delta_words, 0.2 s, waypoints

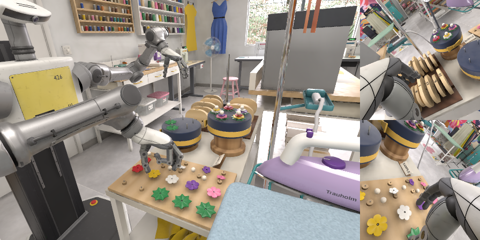R -77 359 499, 0 100 0, 99 0 14, 63, tips 12 11 134, 26 90 135, 7 90 136, -11 44 71. L -40 182 1059, 0 100 0, -93 0 37, 104, tips 9 10 133, 25 -112 135, 6 -113 135, -11 -113 131. Base. Camera 452, -2 38 92, 100 5 0

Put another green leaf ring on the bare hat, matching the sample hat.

R left 2 down 20 near 34 ccw 2 open 1t500500500i500500500m500500500r500500500 L right 0 tipaway 0 B500500500
